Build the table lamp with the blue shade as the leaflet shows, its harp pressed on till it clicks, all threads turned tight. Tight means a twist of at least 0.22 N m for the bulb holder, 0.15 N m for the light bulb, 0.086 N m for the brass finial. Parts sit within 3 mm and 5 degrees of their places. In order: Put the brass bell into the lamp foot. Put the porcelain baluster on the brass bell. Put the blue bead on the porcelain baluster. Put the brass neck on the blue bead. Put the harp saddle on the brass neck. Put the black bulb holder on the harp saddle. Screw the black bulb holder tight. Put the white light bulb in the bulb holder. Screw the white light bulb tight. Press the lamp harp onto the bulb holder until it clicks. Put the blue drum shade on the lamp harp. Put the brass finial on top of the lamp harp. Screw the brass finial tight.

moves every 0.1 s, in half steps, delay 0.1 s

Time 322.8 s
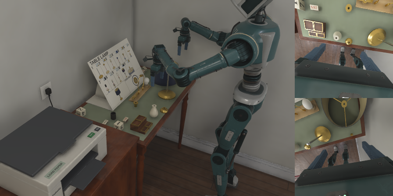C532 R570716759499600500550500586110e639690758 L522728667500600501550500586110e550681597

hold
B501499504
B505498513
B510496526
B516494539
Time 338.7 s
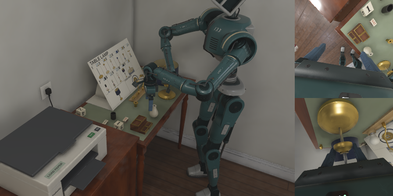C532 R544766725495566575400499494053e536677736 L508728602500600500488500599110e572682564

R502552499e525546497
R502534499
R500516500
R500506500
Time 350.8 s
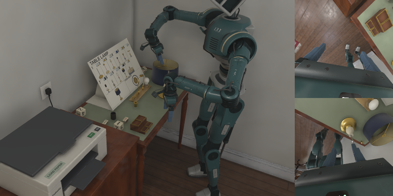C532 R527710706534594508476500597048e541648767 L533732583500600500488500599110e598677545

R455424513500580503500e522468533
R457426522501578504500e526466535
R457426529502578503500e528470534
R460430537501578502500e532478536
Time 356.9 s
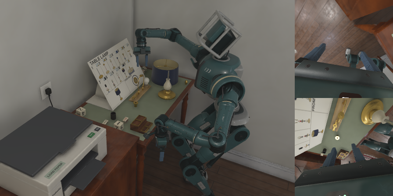C532 R498723711506596471597501523048e553689770 L525785566500600500487500599110e590731528

L500502500
hold
R500496503500500500497
R500484513500500500497
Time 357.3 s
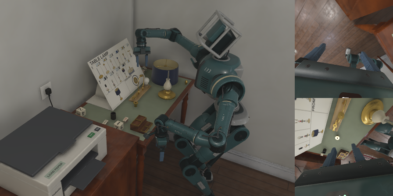C532 R498724711506596471597501523048e553689770 L525785566500600500487500599110e590731528

R497468530
R496460555
R494458582
R492466610
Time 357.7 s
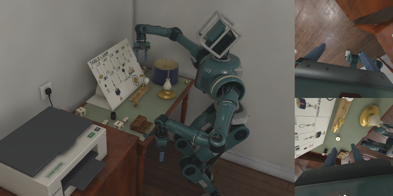C532 R497717720506596471597501523045e554688771 L524785566500600500487500599110e590731528

R490476627500508500500
R489492636500530500500
R487506637500554500500e542508526
R485522638502572499500
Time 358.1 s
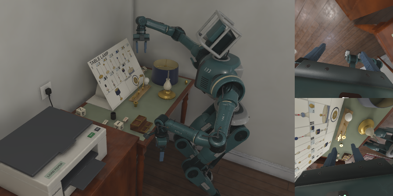C532 R495713746502595470600501509045e560689775 L524785566500600500487500599110e590731528

R484536636502580499500
R483552632500582500500
R483562628501582502500
R482574620501582502500
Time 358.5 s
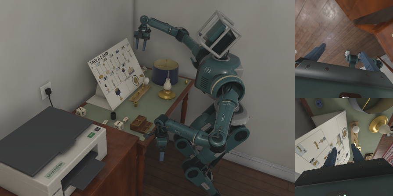C532 R492721774486595472589500455045e569693780 L525785566500600500487500599110e590731528

R484586612501584502500
R484600602501584502500
R484610589501576502500
R485618574501552502500
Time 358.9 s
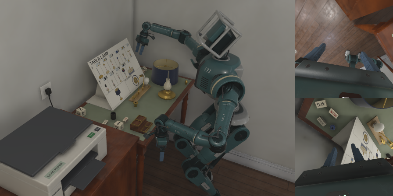C532 R489740796473595485548500413045e574697783 L525785566500600500487500599110e590731528

R486618555501528502500
R488610534e470510490 Le500500500
R488594517
R486566505
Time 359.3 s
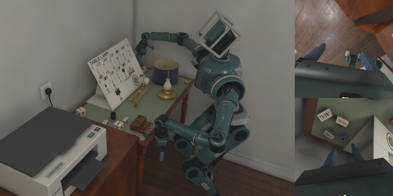C532 R487763807470595490531499405045e571701781 L525785566500600500487500599110e590731528

R491548502
R494526499
R496514498
R496508498
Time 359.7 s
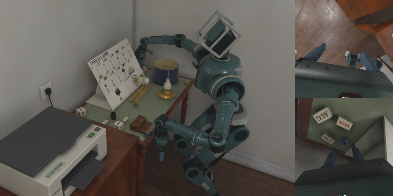C532 R485771807470595490532500405045e567703780 L524785566500600500487500599110e590731528

hold
hold
hold
R498512497
R495528494
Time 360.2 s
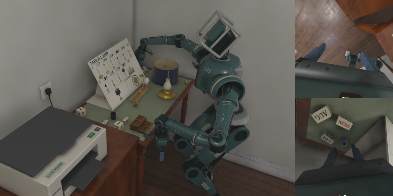C532 R484772807470595490531500405045e566703779 L525785566500600500487500599110e590731528

R488548494
R482558493
R484552495
R489536496
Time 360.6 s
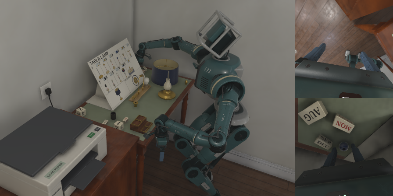C532 R481783805470595490532500405045e560708776 L524785566500600500487500599110e590731528

R494518499
hold
R500500500
R502500499502500499483
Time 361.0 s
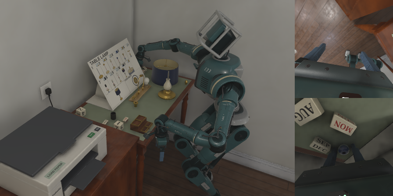C532 R480786805470595490531500405045e558710775 L524785566500600500487500599110e590731528

hold
R500500500
hold
hold
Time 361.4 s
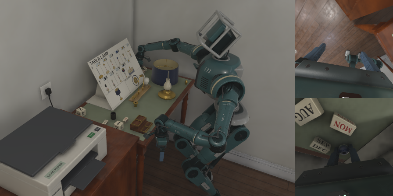C532 R481786805470595491531500405031e558709775 L525785566500600500487500599110e590731528

hold
R500486500500500500497
R500470500
R500448500
R500432500
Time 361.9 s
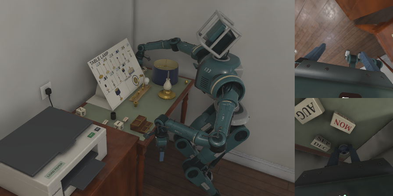C532 R481782805470595491531501405031e560707776 L525785566500600500487500599110e590731528

R504410499
R510394497
R516382495
R520380493
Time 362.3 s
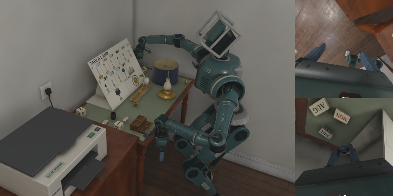C532 R482765805470595491531501405031e565702779 L524785566500600500487500599110e590731528

R522380493
R524382492
R527384493e515476504
R526388491497500500500
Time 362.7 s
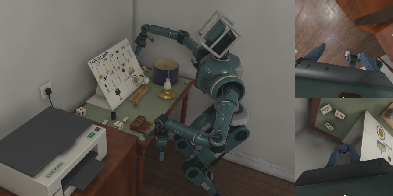C532 R487740803470595491531501405031e572697782 L525785566500600500487500599110e590731528

R523402490
R520420493
R512442496
R508460497
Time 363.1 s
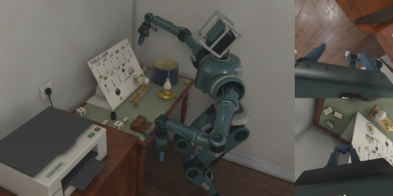C532 R492719802470595490531500405031e574693782 L525785566500600500487500599110e590731528

R503480498
hold
hold
hold
R499494498e503490500 L500492500e500494500
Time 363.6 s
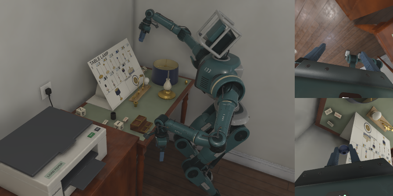C532 R493714802470595490531500405031e573692782 L525785566500600500487500599110e590731528

R500480500e503478500 L500480500e500482500
R500464500e500466500 L500466500e500466500
R500454500e500458500 L500456500e500456500
R500446500e497450500 L500446500e499450498
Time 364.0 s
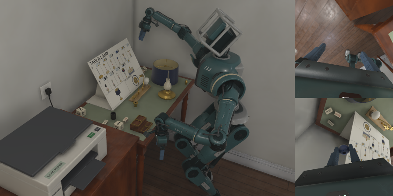C532 R493709801470595490532500405031e573685781 L524780566500600500487500599110e590725528

R500448500e499452498 L500446500e499452498
R500454500e500456500 L502454499e500456500
R500454500e500456500 L500456500e500456500
R500454500e500456500 L500456500e500456500
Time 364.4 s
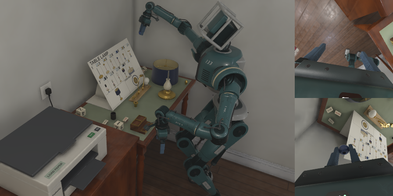C532 R493699801470595490532500405031e572678781 L525770566500600500487500599110e589717528

R500456500e500456500 L500456500e500456500
R500458500e501456502 L500458500e500456500
R500456500e500454500 L500454500e500456500
R500456500e500456500 L500458500e500458500
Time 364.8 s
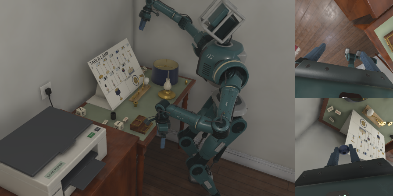C532 R493689801470595490532500405031e572666781 L525760566500600500487500599110e589705528

R500458500e500458500 L500460500e500458500
R500464500e503460500 L500464500e500458500
R500472500e505464504 L500470500e501462502
R500484500e504478502 L500484500
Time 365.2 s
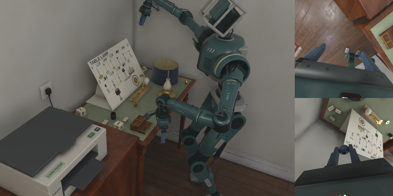C532 R493681801470595490532500405031e572659781 L525752566500600500487500599110e589699528

L500496500
hold
hold
hold
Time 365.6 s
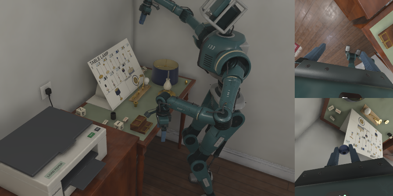C532 R493679801470595490532500405031e573657782 L525751566500600500487500599110e590696528

hold
B500501500
B502505500
B504510500
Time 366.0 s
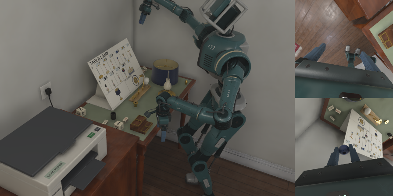C532 R493679801470595490532500405031e573657781 L524750565500600500487500599110e589696527

B506515500
B508519500
B510523500
B511526500
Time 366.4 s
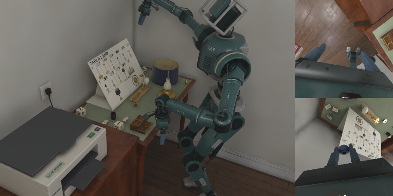C532 R491679793470595490532500405031e571657773 L522750557500600500487500599110e587696519

B512530500
B513533500
B515535500
B515537500
